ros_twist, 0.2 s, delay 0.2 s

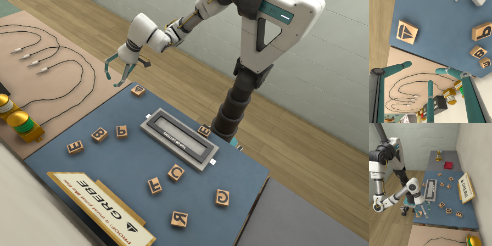R 434 -427 122, 35 -33 -88, 94 12 33, 60, tips 0 -65 200, 20 11 200, -19 11 199. Base. Camera 760 207 779, -48 -32 -81, -68 73 11

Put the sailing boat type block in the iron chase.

twist: {linear: {x: -0.079, y: 0.039, z: -0.060}, angular: {x: 0.33, y: 0.44, z: 0.06}}
gripper: {position: 0.060}
thumb: {thumb_x: 0.000, thumb_y: 0.000, thumb_z: 0.000}
index: {index_x: 0.000, index_y: 0.000, index_z: 0.000}
middle: {middle_x: 0.000, middle_y: 0.000, middle_z: 0.000}
cmd_vel: {linear: {x: 0.000, y: 0.000}, angular: {z: 0.00}}
